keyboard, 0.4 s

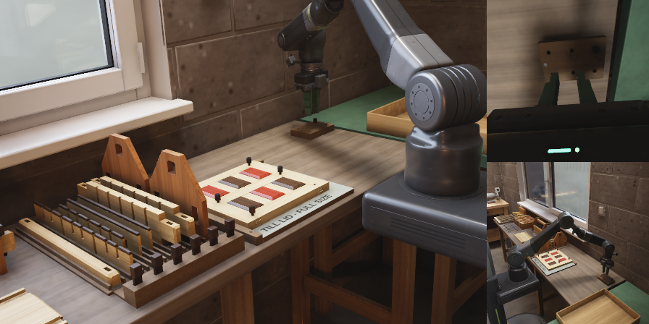R 184 482 1728, 0 100 -1, 70 1 71, 26. Base. Camera 1359, -2 35 94, 100 6 0

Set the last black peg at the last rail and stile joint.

> d16 f1 w50
